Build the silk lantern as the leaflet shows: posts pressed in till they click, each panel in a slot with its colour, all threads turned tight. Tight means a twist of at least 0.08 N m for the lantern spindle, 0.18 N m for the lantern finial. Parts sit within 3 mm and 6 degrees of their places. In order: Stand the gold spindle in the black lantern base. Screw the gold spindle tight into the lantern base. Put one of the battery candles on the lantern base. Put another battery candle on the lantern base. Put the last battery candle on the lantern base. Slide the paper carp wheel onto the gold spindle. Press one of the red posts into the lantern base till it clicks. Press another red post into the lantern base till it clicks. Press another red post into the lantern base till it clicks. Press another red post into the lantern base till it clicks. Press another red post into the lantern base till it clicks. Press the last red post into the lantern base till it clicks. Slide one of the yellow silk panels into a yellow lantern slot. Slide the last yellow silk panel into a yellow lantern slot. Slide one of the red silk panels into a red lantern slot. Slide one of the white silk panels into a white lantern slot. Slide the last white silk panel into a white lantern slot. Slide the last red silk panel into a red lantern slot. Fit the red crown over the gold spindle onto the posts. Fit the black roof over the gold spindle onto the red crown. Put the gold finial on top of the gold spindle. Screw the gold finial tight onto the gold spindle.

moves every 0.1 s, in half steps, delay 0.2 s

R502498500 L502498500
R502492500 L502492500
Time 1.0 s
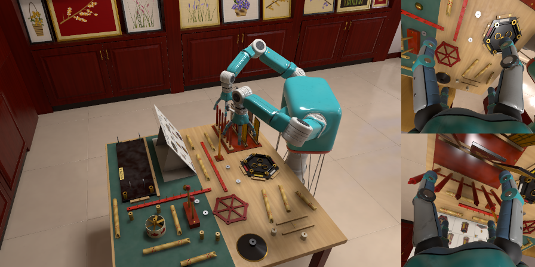C536 R537737638500600500491500400126t500427623i572500623m500572623r428500623e584659688 L544708534500600500510500599126t500573623i573500623m500427623r427500623e593668482

R502480500e500486502 L502480500e491504496
R502464498e499472504 L502464498e485500495
R502452498e499462504 L502454498e484488497
R502444500e501460504 L502444500e485482501
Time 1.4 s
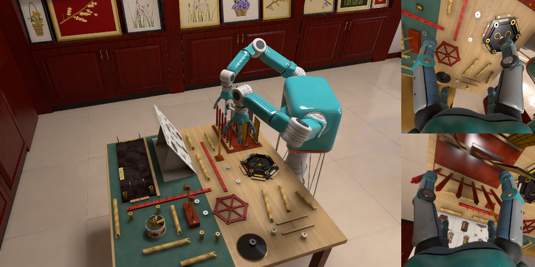C536 R537733638500600500491500400126t500427623i572500623m500572623r428500623e584656688 L544704534500600500510500599126t500573623i573500623m500427623r427500623e592668481

R502446500e502460502 L502446500e487478501
R502456500e500462502 L502454500e492476500
R502458500e500462502 L502458500e492474500
R502456500e500462502 L502456500e489476502
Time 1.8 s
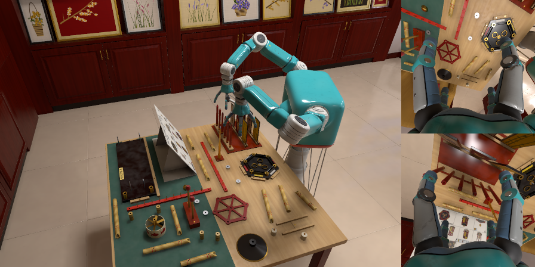C536 R537723638500600500491500400126t500427623i572500623m500572623r428500623e585647689 L544693534500600500510500600126t500573623i573500623m500427623r427500623e589664481

R502456500e500464502 L502456500e489476502
R500456498e498466502 L502456500e489478502
R500464498e495468503 L502464500e490482500
R502480500e495478503 L502480500e490492500
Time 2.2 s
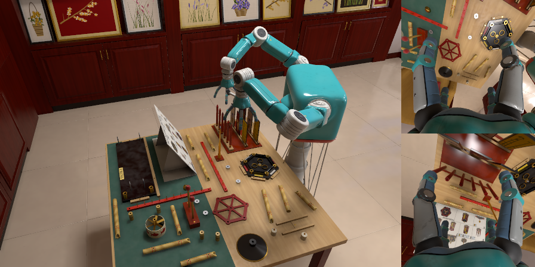C536 R537713638500600500491500400126t500427623i572500623m500572623r428500623e584639689 L544684534500600500510500599126t500573623i573500623m500427623r427500623e587658482

Re497494503 Le494504501
hold
hold
hold
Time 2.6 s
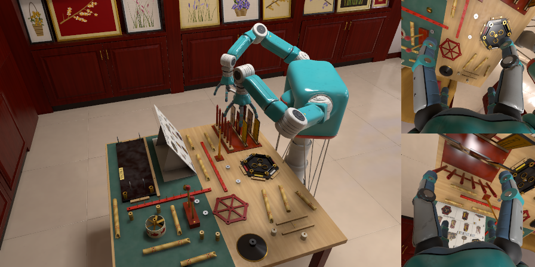C536 R537712638500600500491500400126t500427623i572500623m500572623r428500623e584637689 L544682534500600500510500600126t500573623i573500623m500427623r427500623e586658481

hold
R511494515500488500500 L498504510498486502500t500492500i491500500m500509500r509500500e497492505
R524494534500472500500 L493514521498470500500t500488500i488500500m500512500r512500500e496484509
R542494564500450500500 L487528540500446500500t500489500i489500500m500511500r511500500e490480516
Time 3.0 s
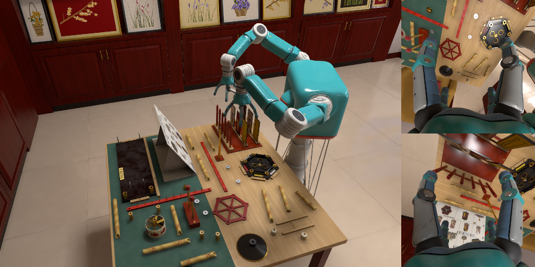C536 R538711639500600500494500400126t500427623i572500623m500572623r428500623e584636691 L543683534500600500506500600126t500571623i571500624m500430624r430500624e585657482

R557492588500428500500 L482540555500424500500t500491499i490500499m500510499r510500499e476490528
R566490602500416500500 L478546565500414502500t500494500i489500500m500511500r511500500e464502535
R570492605500414500500 L478548567500410502500t500495500i489500500m500511500r511500500e461508541
R570492605500412500500 L478550565500408502500t500495500i488500500m500512500r512500500
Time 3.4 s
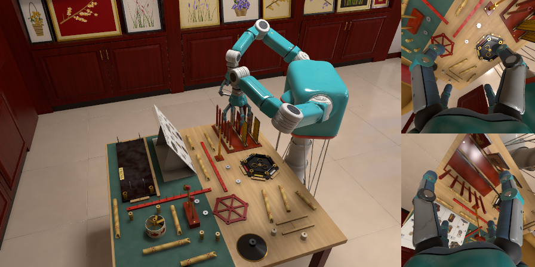C536 R548710656500600500542500409126t500427623i572500623m500572623r428500623e593635710 L539691546500600499457501590099t500557623i556500623m500444623r444500623e580655488

R570490605500410500500 L478550565500408500500t500493500i488500500m500512500r512500500
R569490607500412500500 L476548566502408500500t500492500i488500500m500512500r512500500
R569492607500412498500 L476548566500408502500t500492500i488500500m500512500r512500500
R570490605502410498500 L478548565500408502500t500492500i488500500m500512500r512500500
